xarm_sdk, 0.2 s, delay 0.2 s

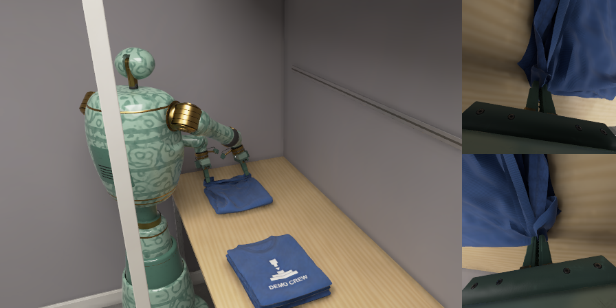R 543 -251 51, 1 -34 -94, 67 70 -25, 3. L 390 -100 53, -10 -24 -97, -67 -70 24, 4. Base. Camera -1290 -1130 1072, 81 43 -41, 45 -89 -4
right.set_servo_cartesian([543.1, -250.6, 51.1, -165.2, 13.4, 139.7])
right.set_gripper_position(25)
left.set_servo_cartesian([390.3, -100.1, 52.9, 165.8, -4.9, -42.6])
left.set_gripper_position(31)
base.move(0.0, 0.0, 0.0)

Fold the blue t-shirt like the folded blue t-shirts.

right.set_servo_cartesian([544.5, -250.2, 47.0, -164.4, 14.2, 140.1])
right.set_gripper_position(8)
left.set_servo_cartesian([391.0, -98.2, 49.8, 164.3, -4.5, -42.5])
left.set_gripper_position(0)
